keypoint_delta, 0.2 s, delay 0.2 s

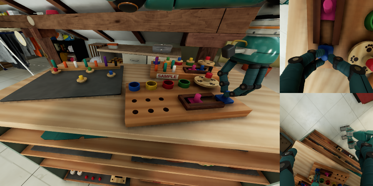R 386 -96 -123, 0 100 0, -85 0 -53, 126, tips 0 -75 146, 12 74 147, -12 74 147. L 274 169 247, 0 100 -3, -12 3 99, 5, tips 0 11 145, 12 -11 146, -12 -11 146. Base. Head 46 36. Camera 239, 0 59 81, 100 0 0

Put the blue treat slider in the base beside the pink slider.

R500500500 L488502500500501492500501502t500490495i500508497m500508497 B500500500 E500500
